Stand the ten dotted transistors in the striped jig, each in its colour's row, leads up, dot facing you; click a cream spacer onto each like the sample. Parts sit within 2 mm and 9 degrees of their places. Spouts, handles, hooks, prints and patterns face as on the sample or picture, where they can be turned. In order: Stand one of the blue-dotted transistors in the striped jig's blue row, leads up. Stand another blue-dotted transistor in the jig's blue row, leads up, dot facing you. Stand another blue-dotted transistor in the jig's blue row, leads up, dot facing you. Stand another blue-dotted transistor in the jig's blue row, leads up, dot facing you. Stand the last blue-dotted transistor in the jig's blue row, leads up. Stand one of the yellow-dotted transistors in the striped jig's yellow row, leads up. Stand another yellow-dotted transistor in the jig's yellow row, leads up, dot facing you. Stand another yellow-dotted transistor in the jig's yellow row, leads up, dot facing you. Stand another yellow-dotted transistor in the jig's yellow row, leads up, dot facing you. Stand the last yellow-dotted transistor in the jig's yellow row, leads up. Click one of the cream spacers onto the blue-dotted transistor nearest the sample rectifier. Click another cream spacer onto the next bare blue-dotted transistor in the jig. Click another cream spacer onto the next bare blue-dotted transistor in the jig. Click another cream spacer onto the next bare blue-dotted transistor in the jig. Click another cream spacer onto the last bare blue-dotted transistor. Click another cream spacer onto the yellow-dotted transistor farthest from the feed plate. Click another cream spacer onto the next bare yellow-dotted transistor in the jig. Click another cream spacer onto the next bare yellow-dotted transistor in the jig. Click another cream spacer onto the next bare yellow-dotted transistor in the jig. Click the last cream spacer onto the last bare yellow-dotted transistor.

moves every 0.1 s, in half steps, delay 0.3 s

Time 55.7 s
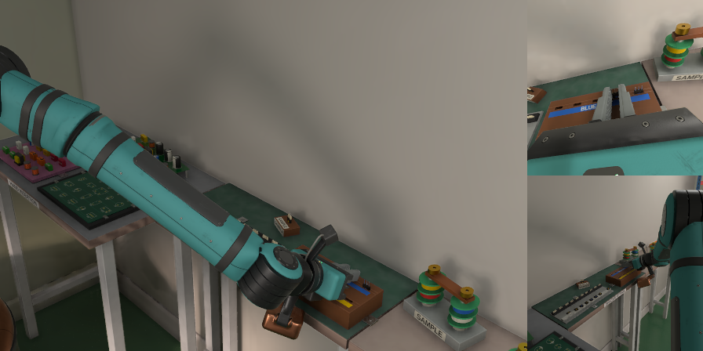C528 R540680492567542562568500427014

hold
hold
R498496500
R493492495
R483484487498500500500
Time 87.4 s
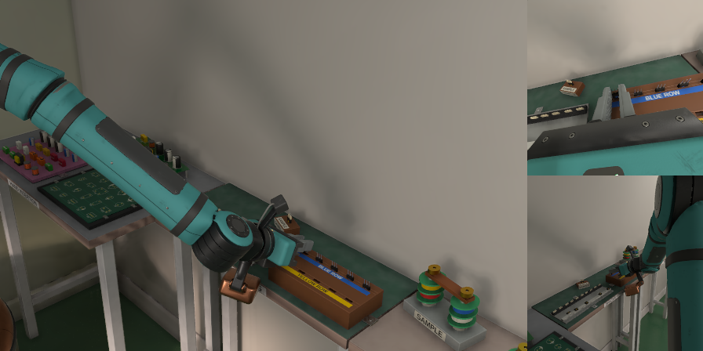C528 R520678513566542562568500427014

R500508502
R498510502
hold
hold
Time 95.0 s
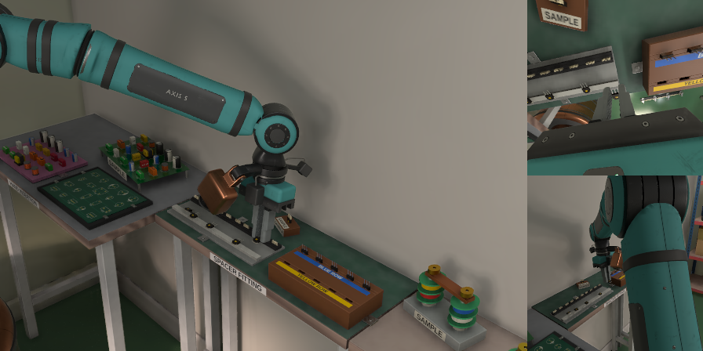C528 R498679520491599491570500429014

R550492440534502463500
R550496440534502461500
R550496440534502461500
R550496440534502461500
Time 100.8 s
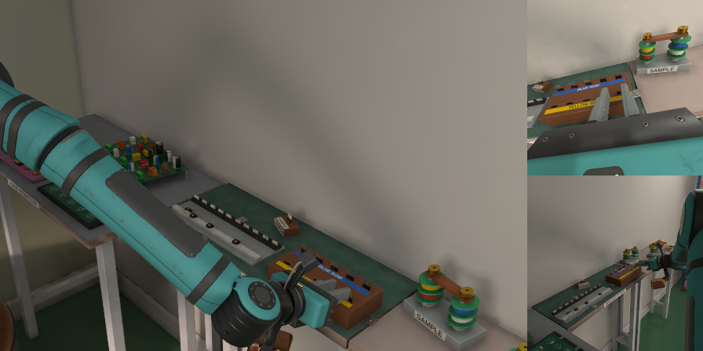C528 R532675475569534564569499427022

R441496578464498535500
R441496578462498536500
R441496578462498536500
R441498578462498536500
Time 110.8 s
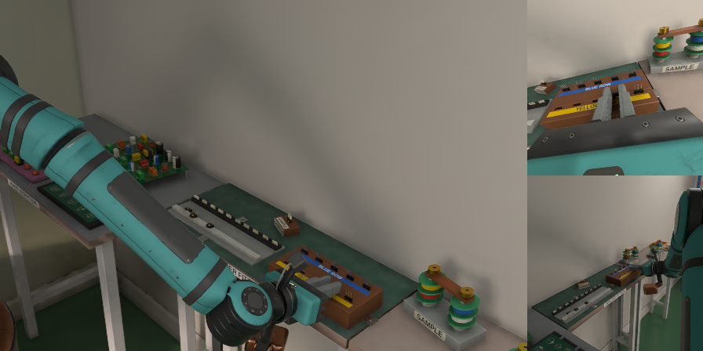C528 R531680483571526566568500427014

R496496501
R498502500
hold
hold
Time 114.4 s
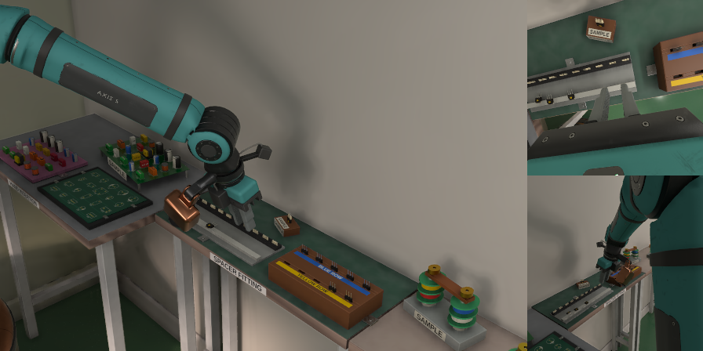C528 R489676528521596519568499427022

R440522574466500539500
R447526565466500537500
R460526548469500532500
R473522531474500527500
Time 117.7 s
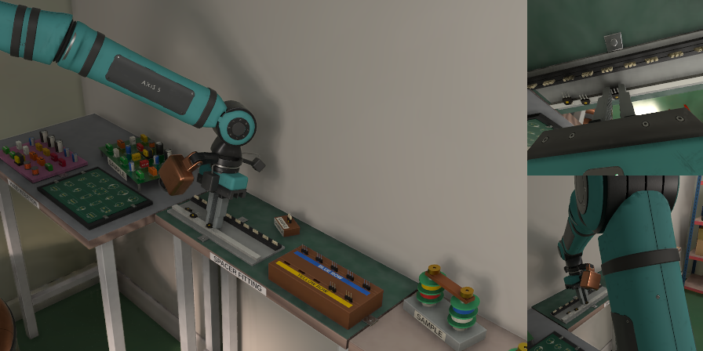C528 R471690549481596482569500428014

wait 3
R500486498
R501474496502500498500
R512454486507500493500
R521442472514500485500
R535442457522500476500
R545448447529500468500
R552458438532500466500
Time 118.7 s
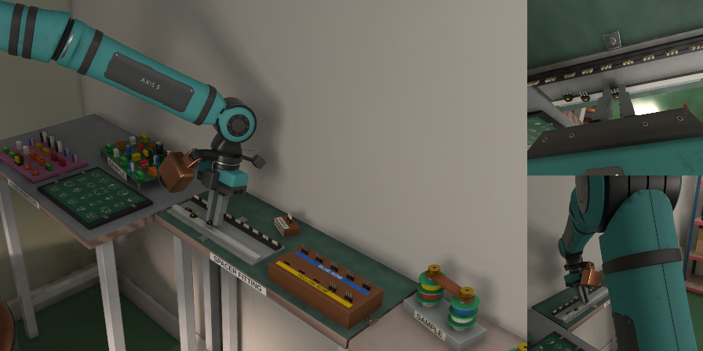C528 R472687548482597483569500428014

R557464435534500463500
R559470432534502463500
R560476430534502461500
R560480428534502461500
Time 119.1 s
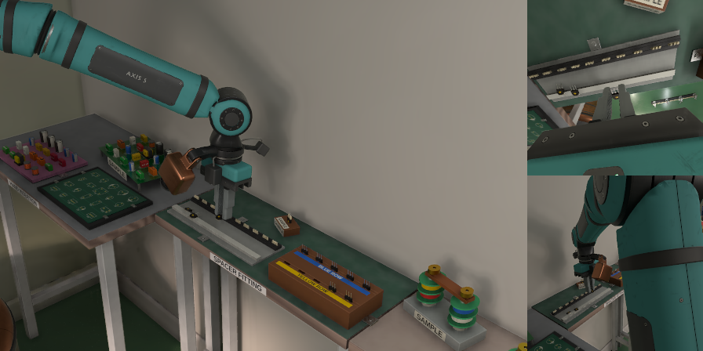C528 R479679541496600497569500428014

R560484428534500461500
R560488430534500461500
R560492430534500463500
R560494430534502463500
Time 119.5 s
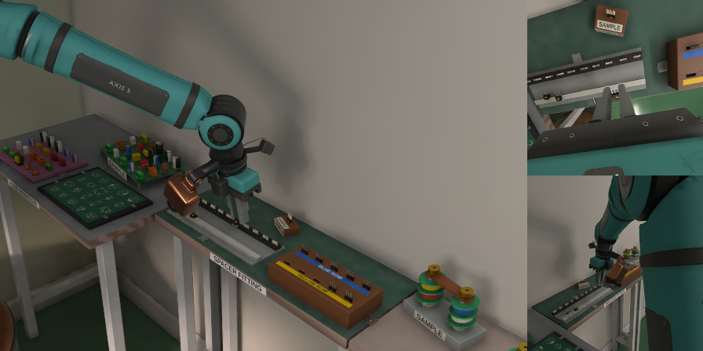C528 R488676530516598516569501428014

R560494428534502463500
R560496428534502461500
R560496428534502461500
R560496430536502461500
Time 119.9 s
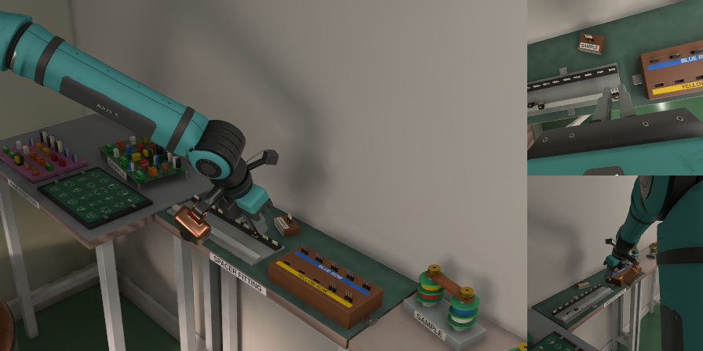C528 R498675519534588534569501428014

R560496430536500461500
R562496430536500461500
R562496430534502461500
R561502432534502461500
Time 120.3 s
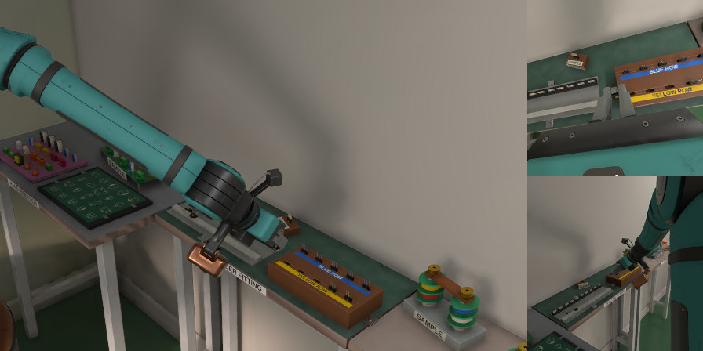C528 R508674508551571549569500427014

R554506437534502463500
R542510450531502468500
R528512466526502473500
R515508481517500481500
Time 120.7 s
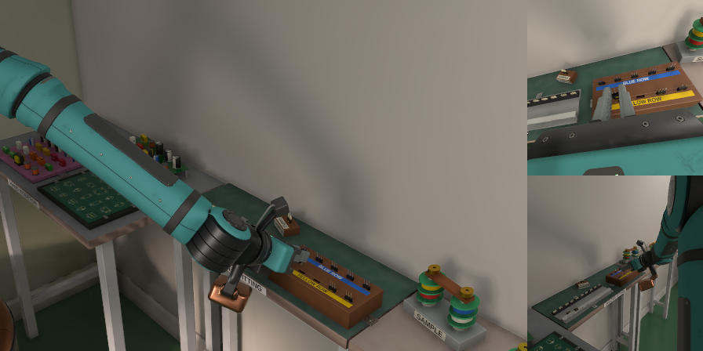C528 R518675497563549560569500428014

hold
hold
hold
hold
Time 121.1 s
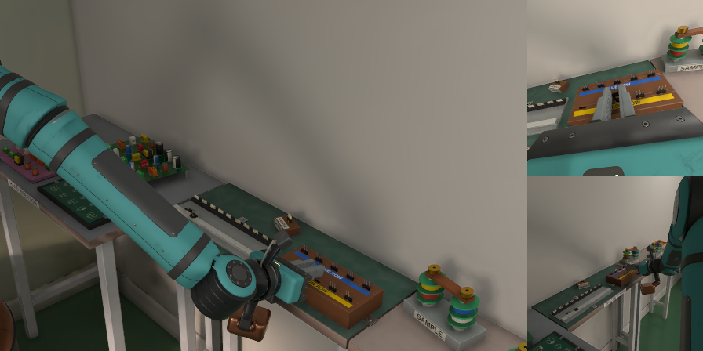C528 R524677490570529566568500427014

hold
hold
R499496504
R497496507
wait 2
R498498502
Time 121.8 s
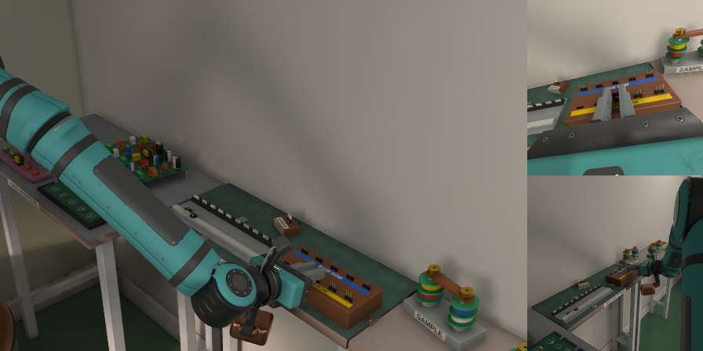C528 R524677490570527566569500427014

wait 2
R498504500
R498508500
R500510500500502500500
R500508502
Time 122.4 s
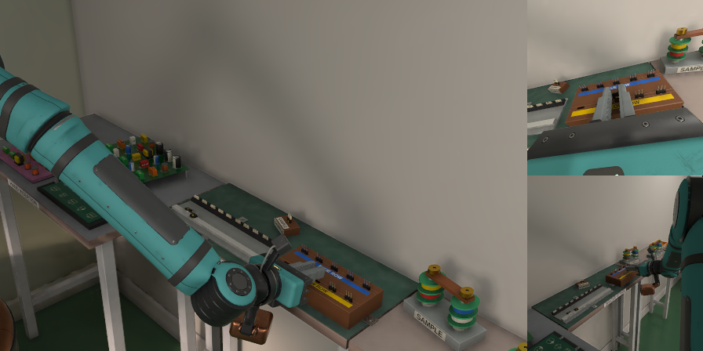C528 R524677490570527566569500427014

R500506502
R500506502
R498506502
R498506502
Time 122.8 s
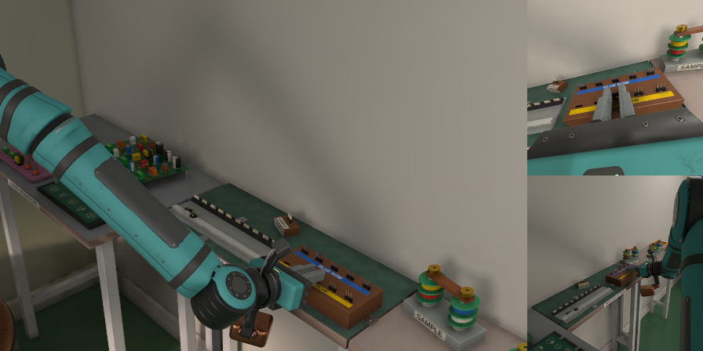C528 R524679490570527566568500427014

R498504502
hold
hold
hold
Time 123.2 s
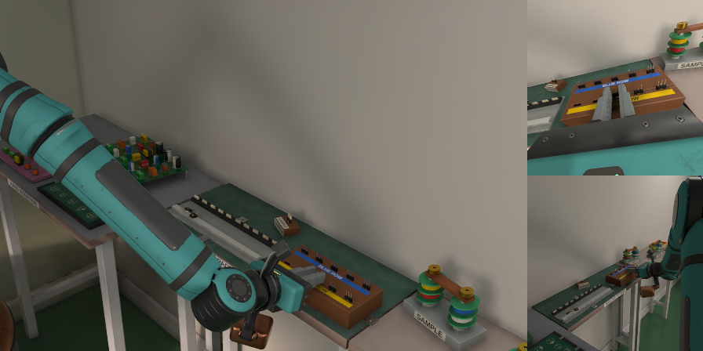C528 R524680490571527566568500427014

R498498502498500500510
R498498502498500500508
hold
hold
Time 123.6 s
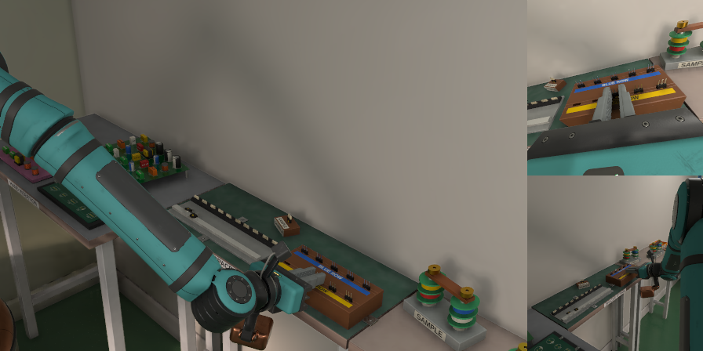C528 R524681490571526566568500427015

R495494497
R488488492
R477476486497500505500
R463460485492500510500
R450456503483500519500
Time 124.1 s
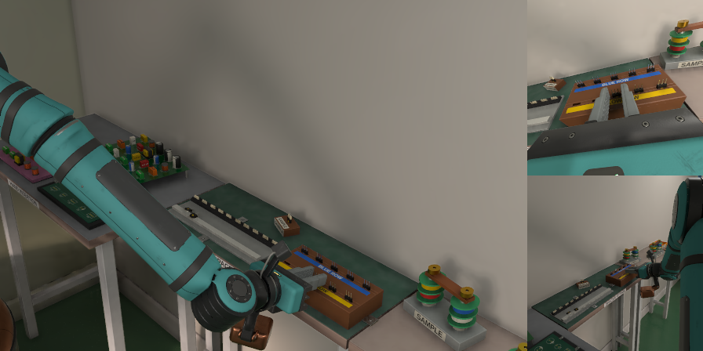C528 R524681490571527565568500427022

R437464536476502527500
R433478567470502534500
R430488584468502536500
R427494591466502539500
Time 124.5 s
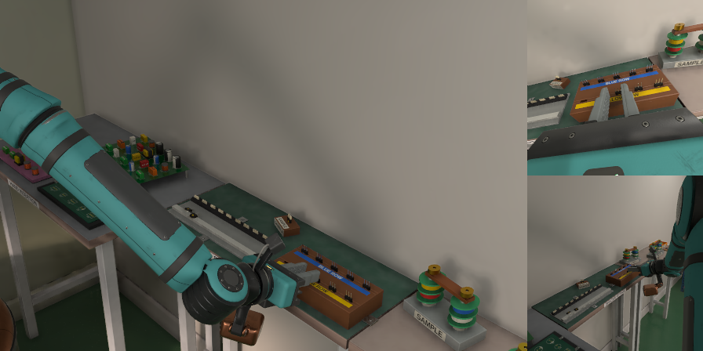C528 R519676488569532564568500427022

R427496591466502539500
R426498593466502539500
R428496593466502539500
R428496593466502539500
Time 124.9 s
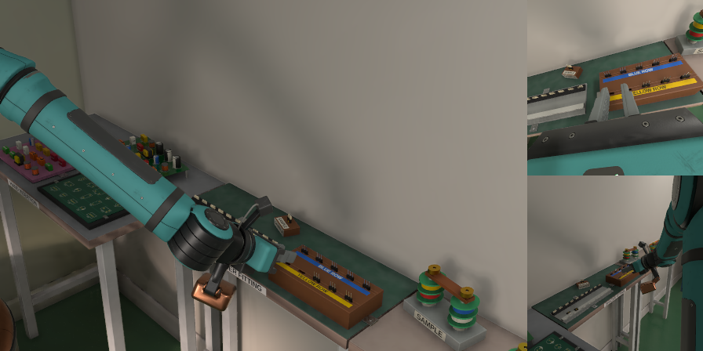C528 R509674500561555557567501426022

R428498593466502539500
R428500593466502539500
R428502593466502539500
R427504591466502539500
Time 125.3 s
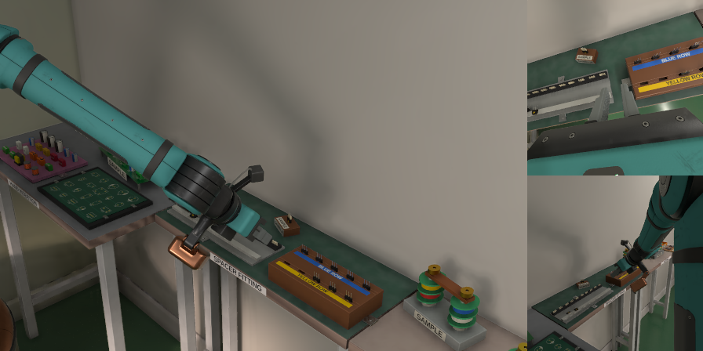C528 R497674514548576544566502425022

R427504591466502539500
R427506589466502539500
R427510591466502539500
R427514589466502539500
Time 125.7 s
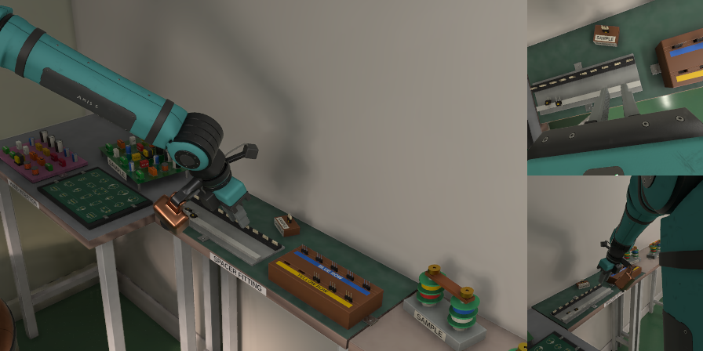C528 R486675530530591528565502424022

R427518591466502539500
R432522584466502539500
R439526576466502539500
R452528558470502536500
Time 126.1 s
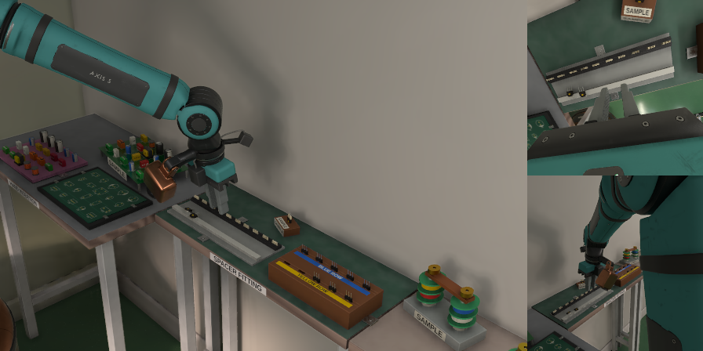C528 R474676544510599510563501423022

R467528541475500531500
R480520522482500524500
hold
hold
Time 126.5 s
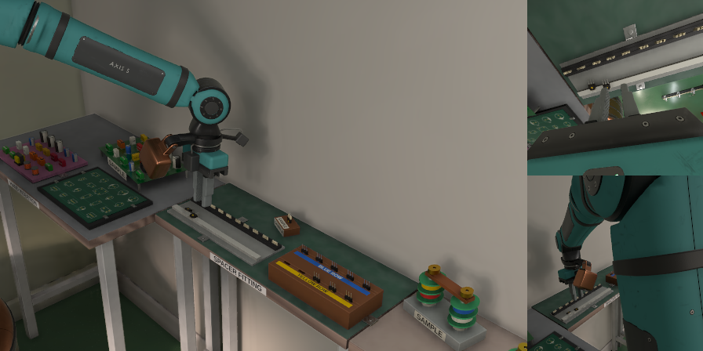C528 R464681557490599491562500422022

hold
hold
hold
hold
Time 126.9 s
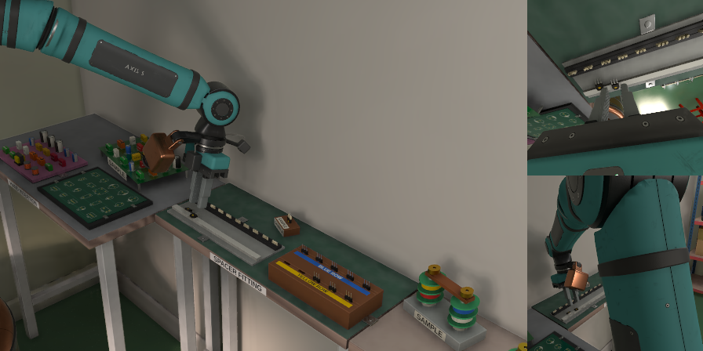C528 R462683559480597483562500422022

hold
R499498496
hold
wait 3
R498510498
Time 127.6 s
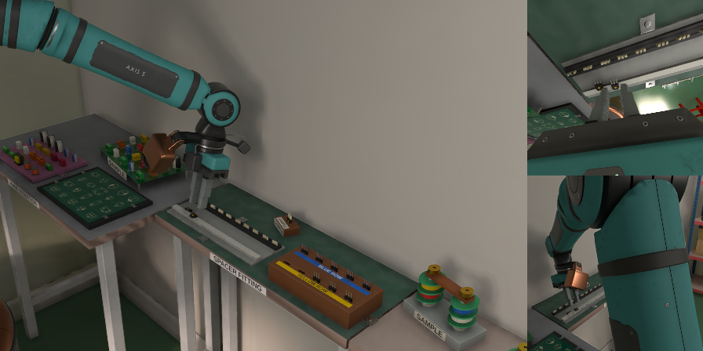C528 R462683559479596483562500422022

R498524498
R498532498
R498530498
R496522499
R498514498
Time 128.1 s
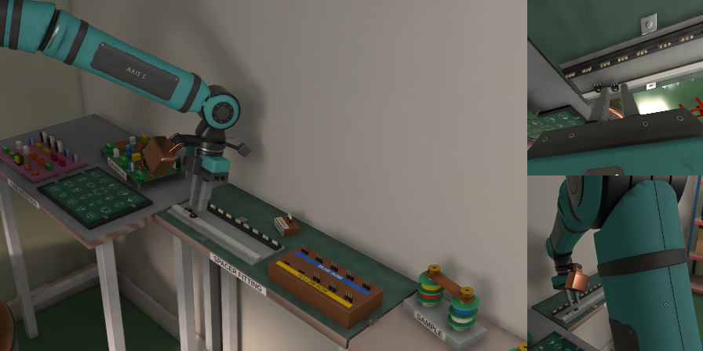C528 R462686559480596483562500422022

R498508498
hold
hold
R498498498500500500488
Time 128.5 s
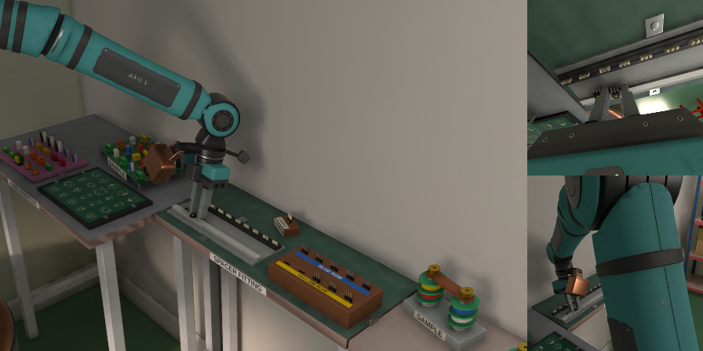C528 R462690559479596483562500422022

hold
hold
hold
R498498498500500500496
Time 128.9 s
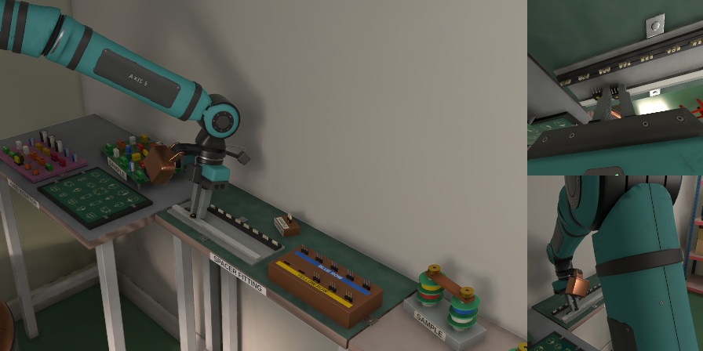C528 R462690559479596483562500422014

R500498498502500500505
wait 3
R498498500
hold
hold
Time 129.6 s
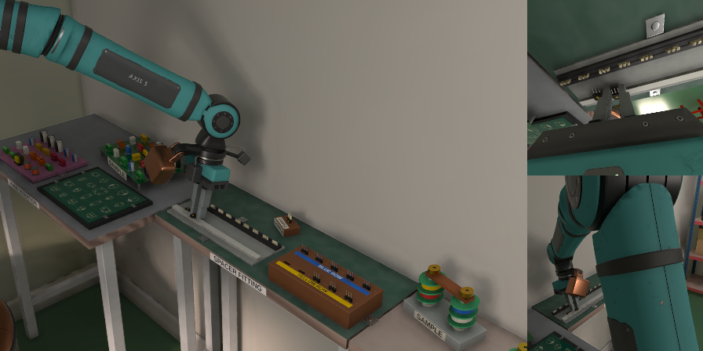C528 R462690559479597484562500422014

R498486498
R501474494500500498500
R513456481505500493500
R526446467511500484500
R540444452522500476500
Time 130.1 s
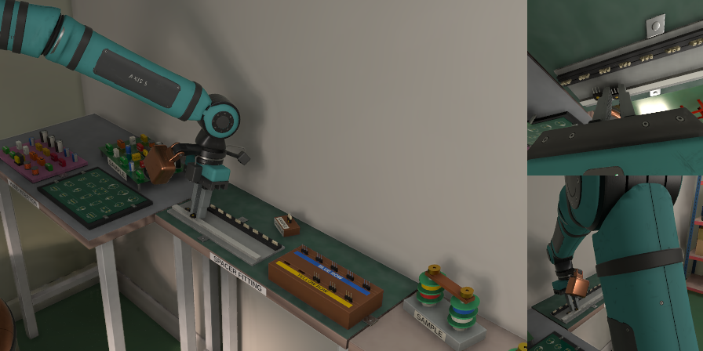C528 R462690559479597484562500422014

R550450440527500469500
R557460433530498464500
R560468428532498462500
R562474428533498459500
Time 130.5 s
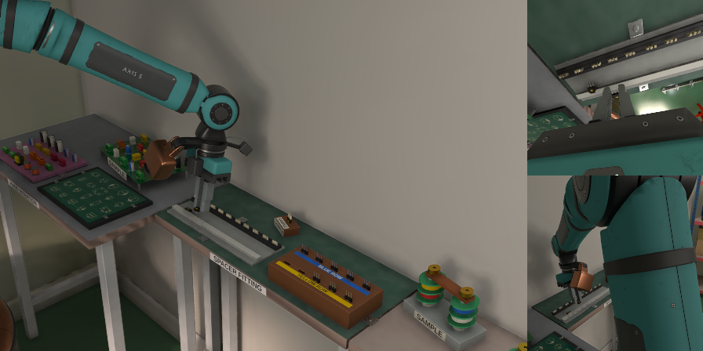C528 R465683555486598489562500422014

R562476426533498459500
R564478425533498459500
R564482425533498459500
R564486425531500460500
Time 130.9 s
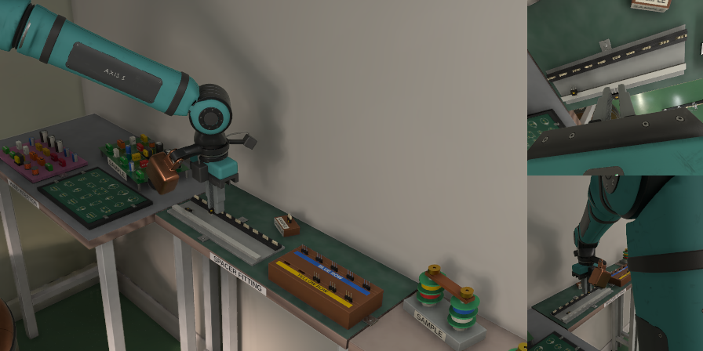C528 R475678545505600507563502423014

R564488425531500460500
R564490425531500460500
R564492425534498461500
R564494425534498461500
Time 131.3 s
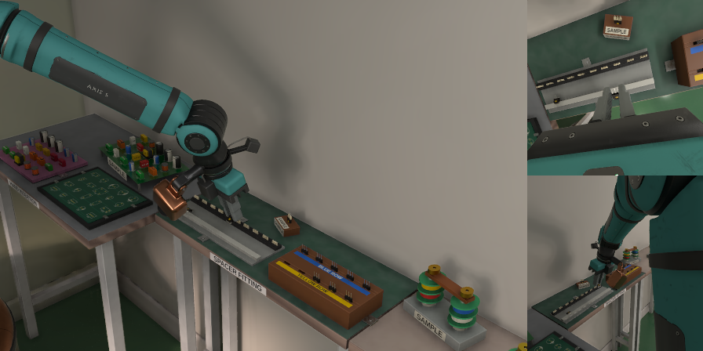C528 R485675533526593525565502424014

R564494425534498461500
R564494425533500459500
R564496425533500459500
R564496425533500459500
